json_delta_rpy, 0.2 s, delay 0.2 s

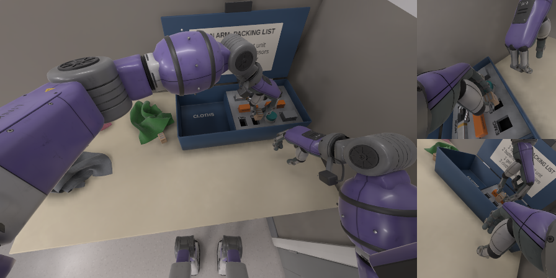R 359 -236 843, 1 0 -100, 90 43 0, 38, tips 15 20 125, 24 74 125, 6 73 126, -10 40 66. L 495 -169 881, -1 0 -100, -15 99 0, 17, tips 15 -31 124, 24 -63 125, 7 -63 125, -10 -43 56. Base. Head 0 60. Camera 156 0 1286, 50 0 -87, 0 -100 0

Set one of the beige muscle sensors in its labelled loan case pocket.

{"left": {"position": {"x": 0.2, "y": -0.6, "z": -2.5}, "rotation": {"roll": -0.3, "pitch": 0.2, "yaw": -0.1}, "grip": 0.03}}
